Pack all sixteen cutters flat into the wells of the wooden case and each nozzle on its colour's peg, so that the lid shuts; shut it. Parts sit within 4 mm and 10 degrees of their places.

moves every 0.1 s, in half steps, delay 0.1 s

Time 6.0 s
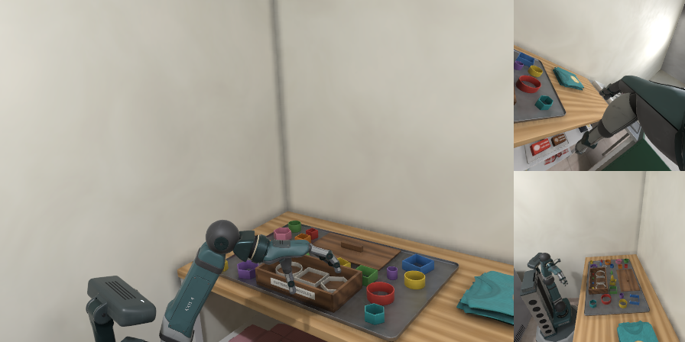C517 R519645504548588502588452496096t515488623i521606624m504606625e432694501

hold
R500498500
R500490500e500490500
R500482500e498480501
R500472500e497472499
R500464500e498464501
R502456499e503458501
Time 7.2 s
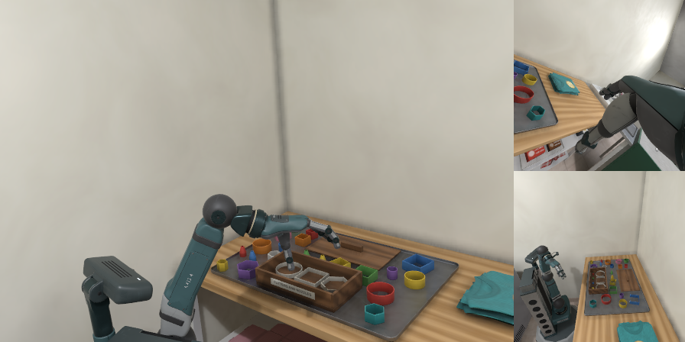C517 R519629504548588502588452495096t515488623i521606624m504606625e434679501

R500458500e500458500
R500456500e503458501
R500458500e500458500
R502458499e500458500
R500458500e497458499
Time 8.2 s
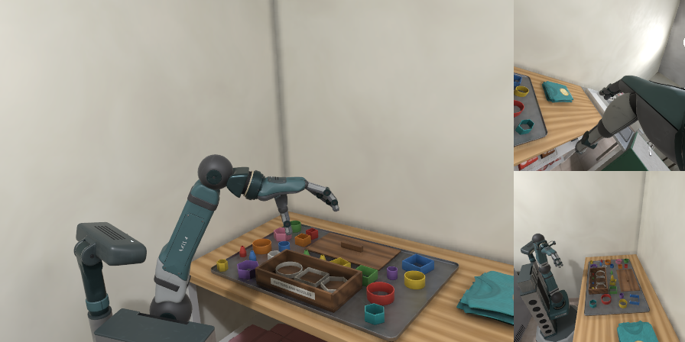C517 R519606504548588502588452496096t515488623i521606624m504606625e435657501

R502456499e502458499
R500458500e500458500
R500460500e497458499
R500460500e496460500
R500460500e497458499
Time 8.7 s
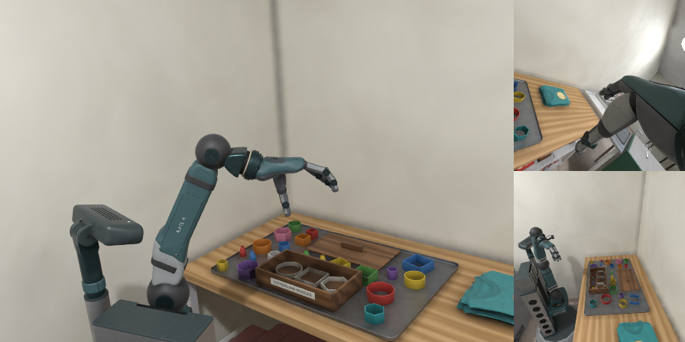C517 R519595504548588502588452496096t515488623i521606624m504606625e435645501

R500458500e500458500
R500458500e500458500
R500458500e500458500
R500462500e493460500
R500470500e481462500
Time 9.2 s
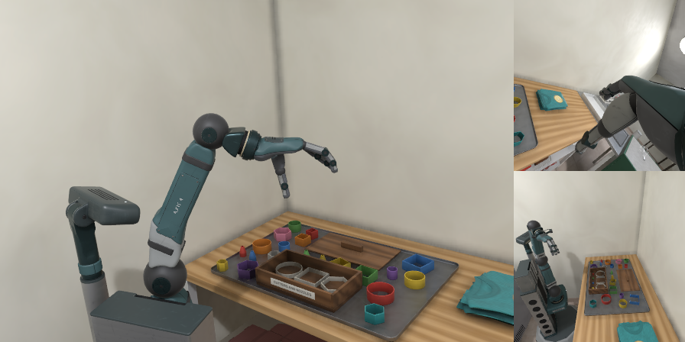C517 R519584504548588502588452496096t515488623i521606624m504606625e434634501

R500478500e481470500
R500488500e493484500
hold
R500498500
hold
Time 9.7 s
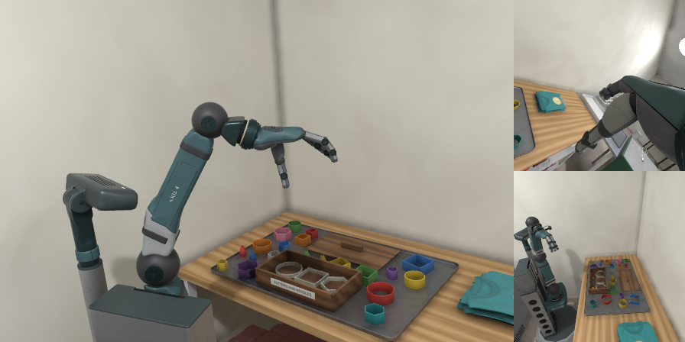C517 R519579504548588502588452496096t515488623i521606624m504606625e431628501

hold
hold
R500494500
R500488500e500488500
R500478500e496476500
R500468500e496466500
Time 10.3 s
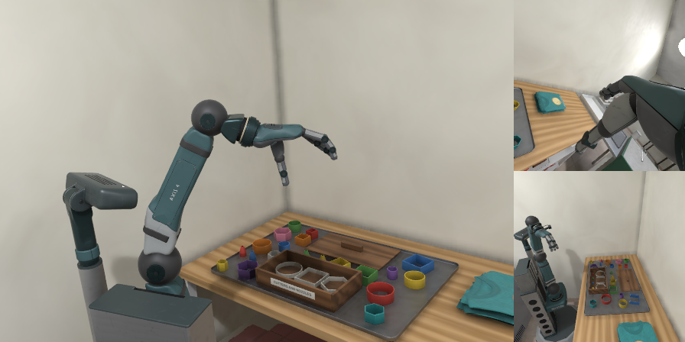C517 R519577504548588502588452496096t515488623i521606624m504606625e432627501

R500462500e498460501
R502454499e504456500
R500446500e514454500
R500446500e519454500
R500456500e504458500
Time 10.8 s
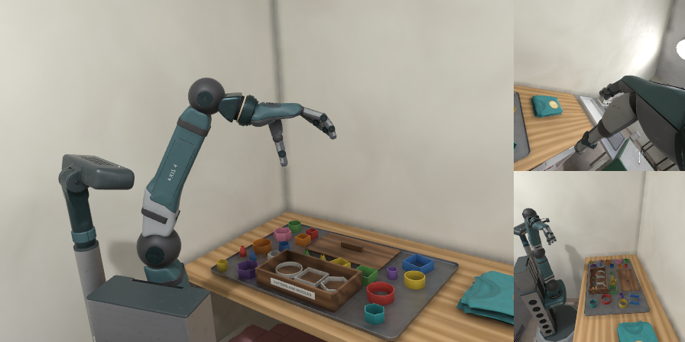C517 R519565504548588502588452496096t515488623i521606624m504606625e433617501

R500456500e502458499
R500458500e497458499
R503460501e497458499
R500458500e500458500
R500458500e500458500
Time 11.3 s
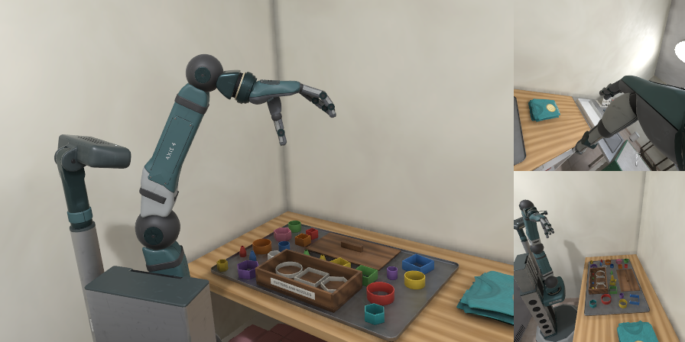C517 R519554504548588502588452496096t515488623i521606624m504606625e434605501

R500456500e503458501
R500458500e500458500
R500460500e496458500
R500458500e497458499
R500454500e503456501
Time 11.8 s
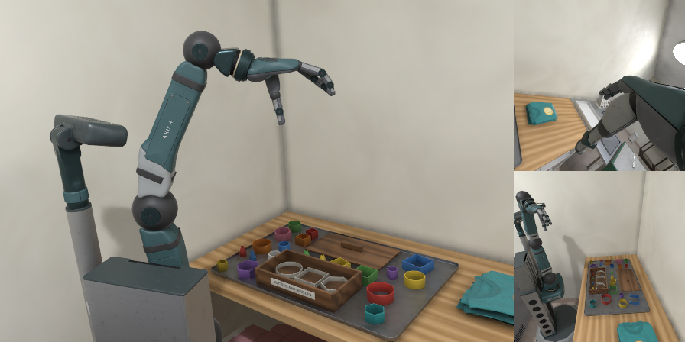C517 R519543504548588502588452496096t515488623i521606624m504606625e434594501

R500458500e498456501
R500460500e497458499
R500458500e500458500
R500458500e500458500
R502458499e498458501
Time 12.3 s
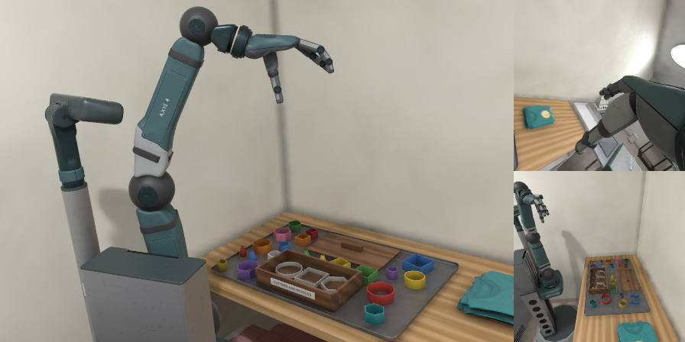C517 R519531504548588502588452496096t515488623i521606624m504606625e434583501

R500458500e498458501
R500458500e498458501
R500458500e500458500
R500458500e500458500
R500460500e497458499
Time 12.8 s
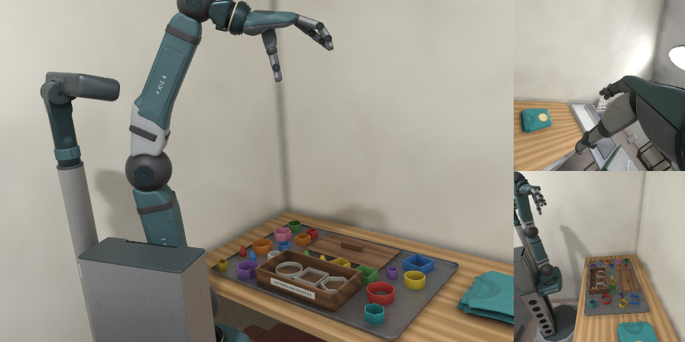C517 R519520504548588502588452495096t515488623i521606624m504606625e434571501

R500464500e488460500
R500472500e481464500
R500482500e488476500
Re497490499
hold
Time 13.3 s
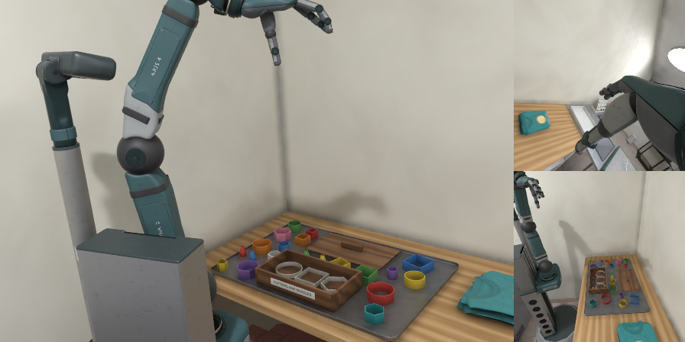C517 R519513504548588502588452496096t515488623i521606624m504606625e431562501

R500498500
hold
R500498500
hold
Ri499500500m500496500
Ri497500500m500476497
Ri496500500m501449480
Ri495500500m502444456
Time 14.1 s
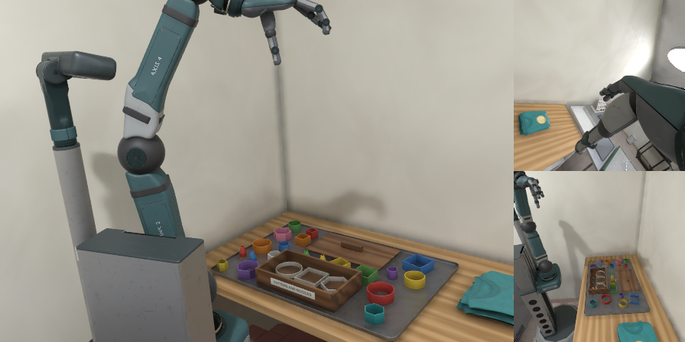C517 R519513504548588502588452496096t515488623i519606624m504592624e432562501

Rm502463456
Rm501486471
hold
Rm500499494
hold
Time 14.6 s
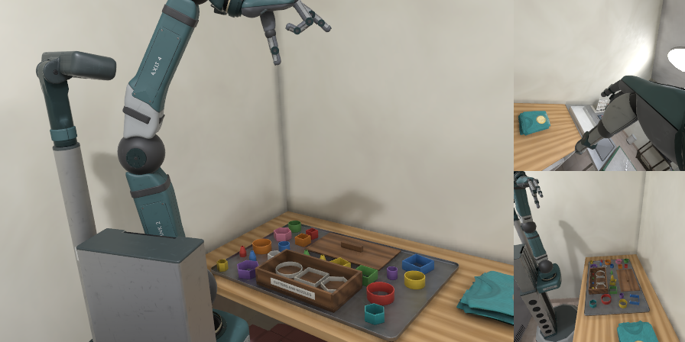C517 R519513504548588502588452496072t515488623i515605624m506544578e432562501

R512504504501498502500t500509502i500485502
R537518514502496503500t500512502i500483502
R564532526503492505500t500513501i500485501
R580544536503490505500t500511500i500489500
R586550545503488508500t500509500i500489500
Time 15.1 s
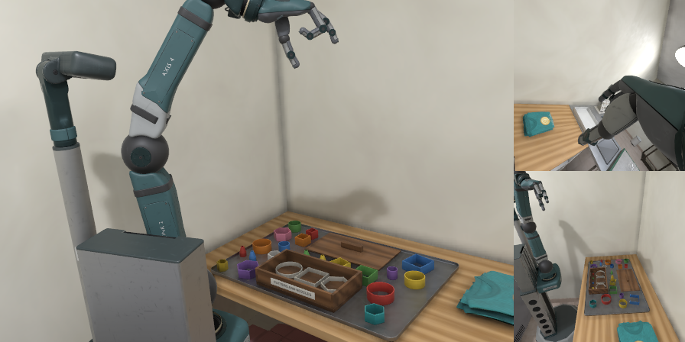C517 R529517508545589505589455498051t515500625i515589626m506544574e434561500

R585556550503488508500t500510500i500489500
R582560554504488507500t500510500i500489500
R574562557504488507500t500509500i500488500
R568564561504488507500t500509500i500494500
R565568565503488508500t500509500i500494500
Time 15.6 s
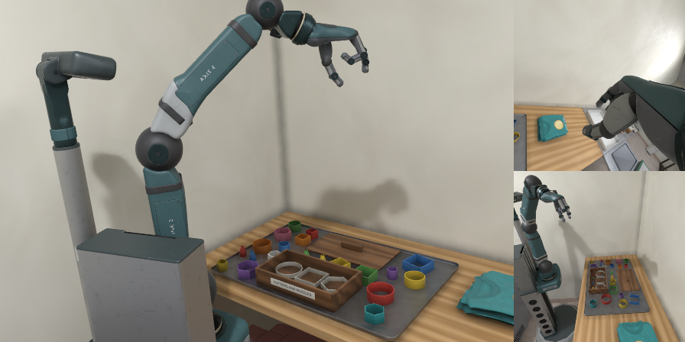C517 R550533521538592512592461507029t515514625i515572626m506544574e442560500

R559572567503488508500t500510500i500496500
R553574568503490508500t500501499i500495499
R547576570503490508500t500510498i501487497m500500498
R542578573503490508500t500502499i500498499m500500501
R538580573502490506500t501510498i501493498m500500499
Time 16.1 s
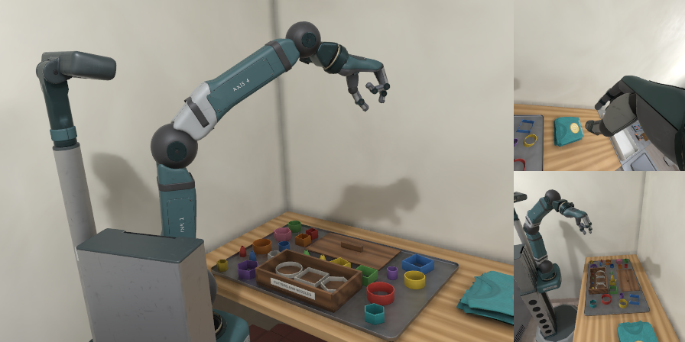C517 R564553539529594517594468515013t515525624i516562624m506544573e449560501

R530580573502490506500t500499501i499506502m500500501
R523582573502490506500t500501500i499500500
R519586574502490506500t499498501i499506501
R513588572500490507500
R509588573501490509500
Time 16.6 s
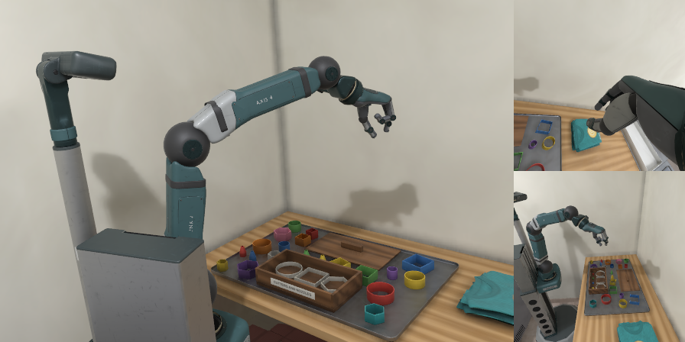C517 R572575557522596520593474524012t515527624i515564625m506544574e456560503

R503588572501490509500
R498588570500490507500
R492590569500490507500
R487592568500490507500
R483592566500490507500
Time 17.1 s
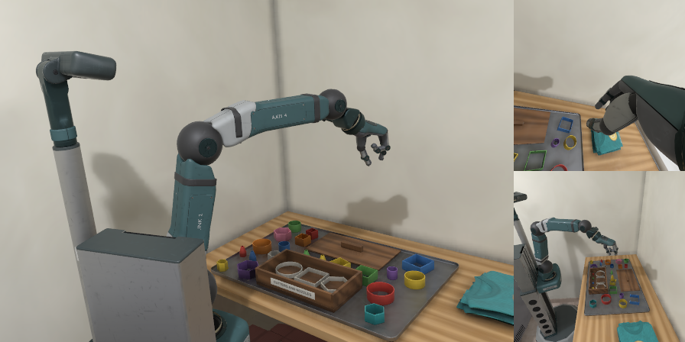C517 R572599576512597522593481533014t515527624i515567625m506544574e462561508

R478592562500490507500
R474592559500492507500
R470592557500492507500
R466592555500490507500
R460594552499490506500
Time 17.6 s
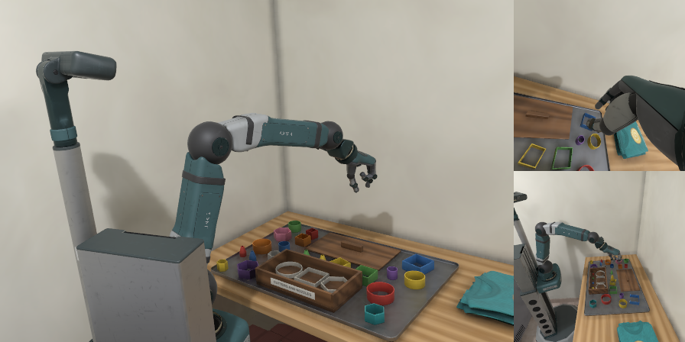C517 R565624591504598522591487540014t515527624i515567625m506544574e467563513

R458594549499490506500
R454592544498492508500
R450594541498492508500
R448594538499490506500
R446594535499490506500
